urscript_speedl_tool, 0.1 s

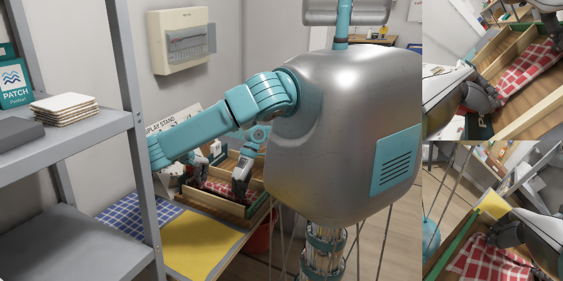R 85 668 967, 1 100 1, -65 1 -76, 0, tips 16 44 124, 20 58 125, 4 48 125. L -65 669 1065, 1 100 1, -55 1 -83, 0, tips 15 -37 124, 21 -51 126, 4 -51 125. Base. Camera 742, -2 42 91, 100 4 0

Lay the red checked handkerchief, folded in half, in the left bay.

speedl(in_tool([0.000, 0.009, 0.009, 0.00, 0.00, 0.00]), a=5) # right
rq_move(255) # right
set_thumb([0.000, 0.000, 0.000]) # right
set_index([0.000, 0.000, 0.000]) # right
set_middle([0.000, 0.000, 0.000]) # right
speedl(in_tool([-0.003, -0.001, 0.011, 0.00, 0.00, 0.00]), a=5) # left
rq_move(255) # left
set_thumb([0.000, 0.000, 0.000]) # left
set_index([0.000, 0.000, 0.000]) # left
set_middle([0.000, 0.000, 0.000]) # left
set_base([0.000, 0.000, 0.00])
